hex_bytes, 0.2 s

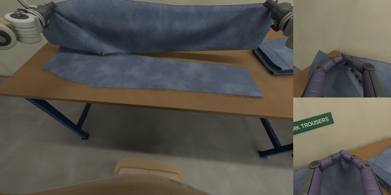R 465 160 525, 27 7 96, 91 31 -28, 0, tips 0 -9 143, 0 7 143. L -427 191 610, -24 7 97, 92 -30 25, 0, tips 0 11 145, 0 -5 144. Base. Head 6 54. Camera 1212, 0 82 58, 100 0 0

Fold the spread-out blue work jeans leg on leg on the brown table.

8687CF882800800800FFF8008008008008008008318488B08157FA7E7FFF800800800800800800800800800800800
